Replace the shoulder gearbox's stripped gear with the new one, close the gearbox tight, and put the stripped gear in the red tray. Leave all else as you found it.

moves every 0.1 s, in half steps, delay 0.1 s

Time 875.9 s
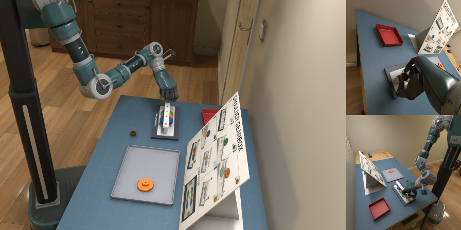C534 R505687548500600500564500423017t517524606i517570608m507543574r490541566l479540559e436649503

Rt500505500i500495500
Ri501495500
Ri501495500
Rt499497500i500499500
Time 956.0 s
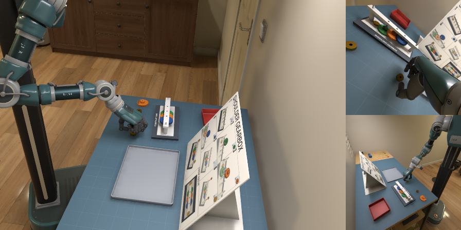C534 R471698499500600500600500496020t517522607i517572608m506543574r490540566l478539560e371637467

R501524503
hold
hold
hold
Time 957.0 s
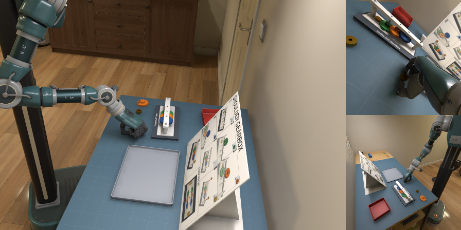C534 R472702499500600500600500497014t517526607i517567608m506543574r490540566l478539560e372639469

Rt500501500i500495500
Rt501502500i501494500
Rt500503499i500499499
Rt500502499i501497498m500500499l501500499
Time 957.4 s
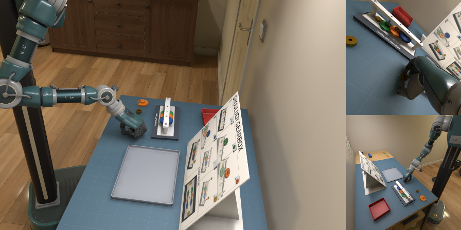C534 R472702499500600500600500497010t518528607i518563609m506543574r490540566l478539560e372639469

Rt500505497i501494496m501500497r500500497l501500497
Rt501507497i502491496
R499486502500496500500i501492496m500500497r500500497l501500497
R499464502500490500500t500508497i501491496m500500497r500500497l501500497
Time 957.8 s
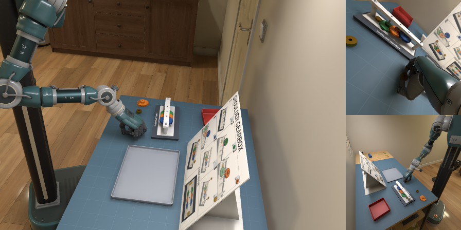C534 R472702499500600500600500498008t518529606i518562607m507543571r490540563l479539557e372638468

R500436500500476500500t500508497m500500497
R500410500500460500500m500500497r500500497l500500498
R506406500500446500500m500500497r500501497l500500498
R516422504500434500500
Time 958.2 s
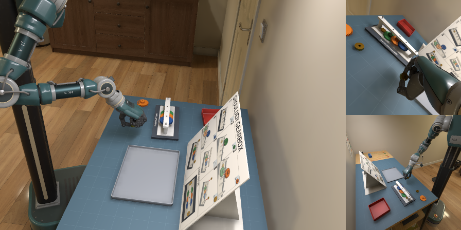C534 R472688499500600500598500517008t518530606i518563608m506543568r490540560l479539554e375631457

R528450505500426500500m500500497r500501498l500501498
R539474506502420501500e643376404
R543492505501420503500e641394438
R543496505502426501500m500501499r500501499l500501499e641402464
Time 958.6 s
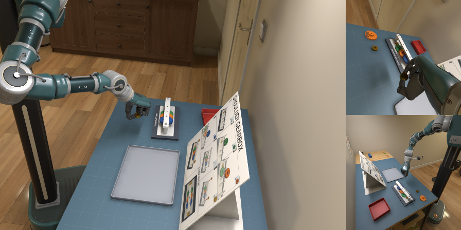C534 R477680500500600500577500564008t518530606i518563608m506543564r490541557l479540552e397609433

R542498503500430500500e629416483
R542500498501432498500e592466504
R542498498501432498500m500501499r499501499l500501500e552528522
R540498502503428499500
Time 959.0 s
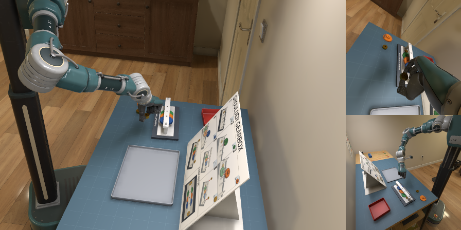C534 R486680500499600499538501593008t518530606i518563608m506544563r490542557l478541551e422595430

R543498505502422501500
R545498506502418501500
R547498507500416500500
R544498503498416499500
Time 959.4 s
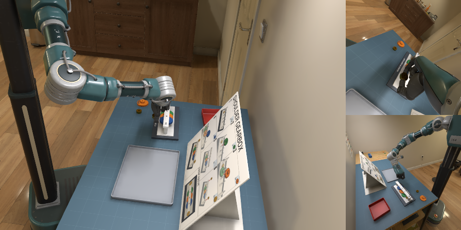C534 R495680500499600501485499599009t518530606i518563608m506545563r490542556l478542551e431609439

R544500503498418499500
R536510502498430499500e578516568
R525524502498448499500e559510555
R512524498498470499500
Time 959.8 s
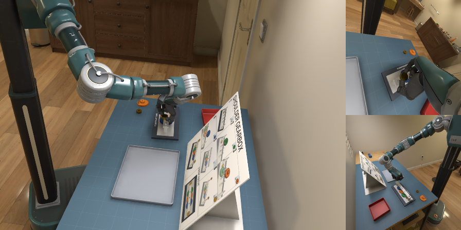C534 R504681501500600501437499578009t518530606i518563608m506545563r490542556l478542551e448616453

R503512499
hold
hold
hold
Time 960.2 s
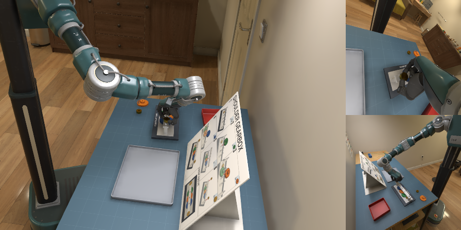C534 R505684501500600500431500572009t518530606i518563608m506545563r490542556l478542551e452617457

hold
hold
R495498502
hold
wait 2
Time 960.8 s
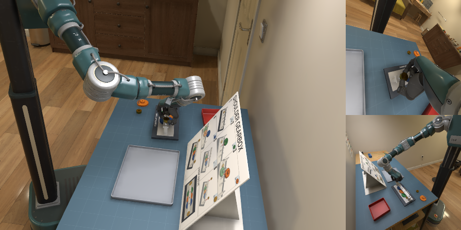C534 R505684501500600500431500572009t518530606i518563608m506545563r490542556l478542551e452617457

R497502501
R496506500
R496508500
R496508500
R497508501
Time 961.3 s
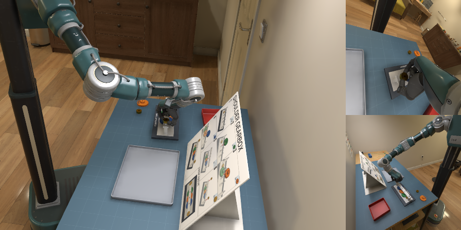C534 R504685500500600500431500572009t518530606i518563608m506545563r490542556l478542551e451618457

R497506501
hold
hold
R497498503
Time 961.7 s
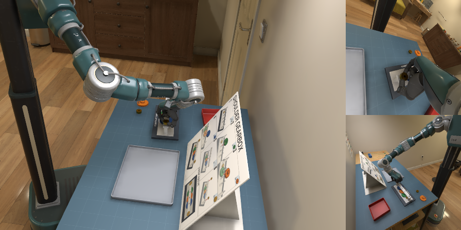C534 R504686500500600500431500572009t518530606i518563608m506545563r490542556l478542551e451618458

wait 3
R497500501500504500500
R497502501500512500500
R497502501500534500500
R498500499500560500500
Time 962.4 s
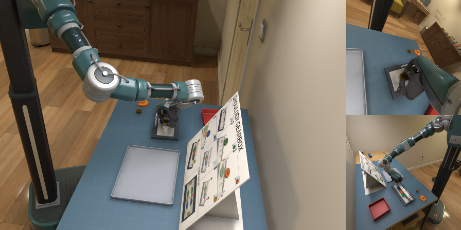C534 R504687500500600500435500576009t518530606i518562608m506545563r490542556l478542551e451618458

R498500499500588500500
R499500497498606499500
R499500497498616499500
R499500497500618500500e429462437
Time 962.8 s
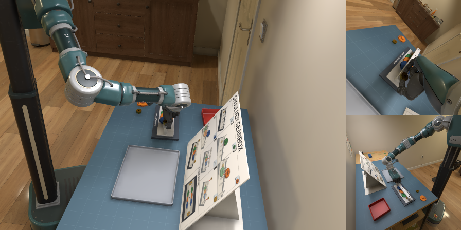C534 R505686500499600499491501600008t517530606i518563608m506545563r490542556l478542551e440617449

R497500497501608498500
R496500498501596498500e449480467
R495500502501588498500e432530495
R495500502501590498500e420568520
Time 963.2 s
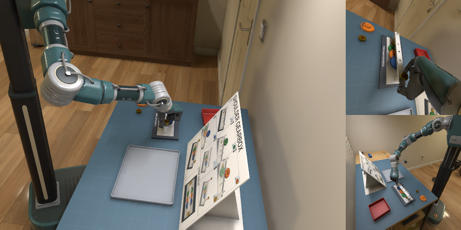C534 R505687500499600500559501581008t517530606i518563607m506545563r490542556l478542551e429611439

R496500500499592497500
R496500500498600499500e418610576
R496500500498610499500
R496500500498618499500
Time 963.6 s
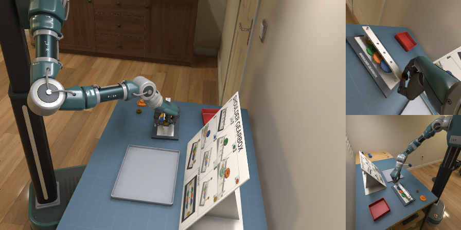C534 R504686499499600501596500529008t517530606i518563608m506545563r490542556l478542551e413627446

R496500500498620499500
R496500500498620499500
R496500500497620501500e522562653
R495500502497620501500e549538631
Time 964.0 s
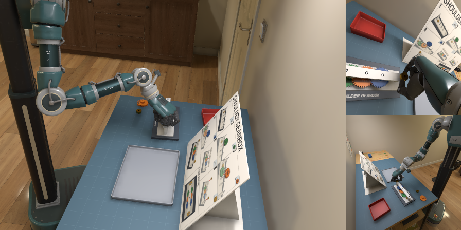C534 R504687499501600502587500450008t517530606i518563608m506545563r490542556l478542551e405649475

R497500503497618503500e572518598
R497500503497588501500e562506559
R497500503497544501500
hold
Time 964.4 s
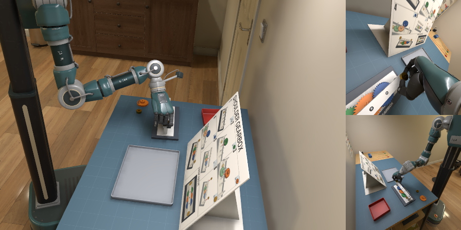C534 R503687499501600501535500406008t517530606i518563608m506545563r490542556l478542551e415654496

hold
R497498501t501506497i502492497r500501500
R497496501500498500500t500503499i500496499
R497496501500494500500t499500500i499500500r500499500
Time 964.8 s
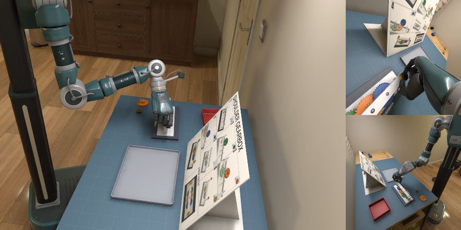C534 R503687499500600500534500406009t518530606i518563608m506545563r490543556l478542551e417654497

R498498499500488500500t500499500i500501500r500499500
R498498499500474500500t500498499i500501499
R498498499500458500500t500497500i500502499
R498498499500434500500t499496500i499503499
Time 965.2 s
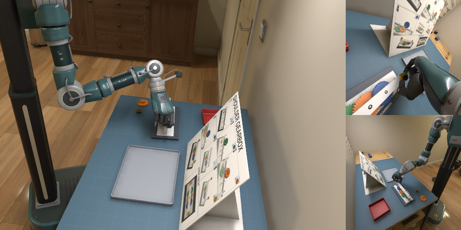C534 R503687499500600500546500411012t518528606i518565608m506545563r490542556l478542551e415654494

R499500497500414500500t499495500i499504500m500499505r500500503l501498502e463470393
R501500498501394498500t500498500m500499506r500499504l500499503
R500498500501382498500m500500506r500499507l501498506
R501498503501376498500m500500506
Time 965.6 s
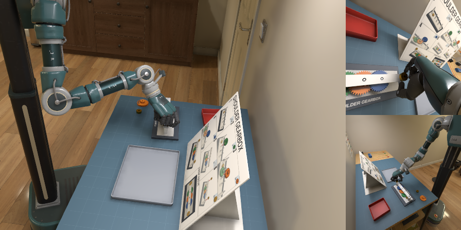C534 R504687499500600500589500455017t517524606i517569608m506544568r490541560l478540554e409648475

R501496503503378499500m500500505r500499504l500500503e530382348
R503496503503386499500r500500502l500500502
R500496504502396501500m500500502r500500502l500500502
R500498504502408501500
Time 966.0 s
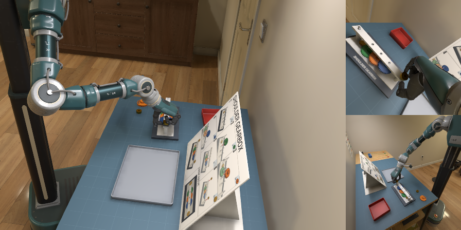C534 R504687500499600499591501542017t517524607i517569608m506544574r490540565l478539559e417621442

R502496501503418499500
R503496499503426499500
R503496499502428501500
R499498502502422501500
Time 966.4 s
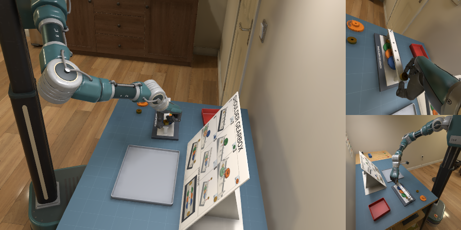C534 R505687500500600499561501579017t517524607i517569608m506544574r490540566l478539559e428608437

R498498504502412501500
R498498506502404501500
R499498508502392501500
R497498507500382500500
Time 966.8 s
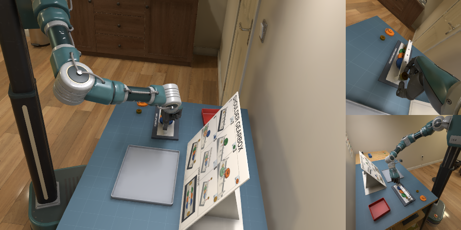C534 R505686500500600500505500600017t517524607i517569608m506544574r490540566l478539559e436612442

R498498506500376500500
R497496503500392500500
R497496503499436502500
hold
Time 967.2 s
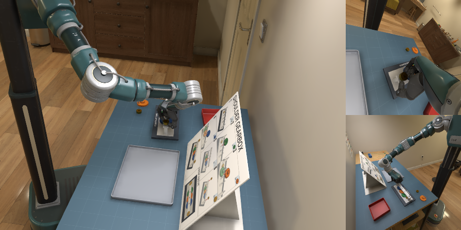C534 R505686501500600501434499575017t517524607i517569608m506544574r490540566l478539559e450617456

hold
hold
Rt500502500i500498500
Rt500505500i500495500
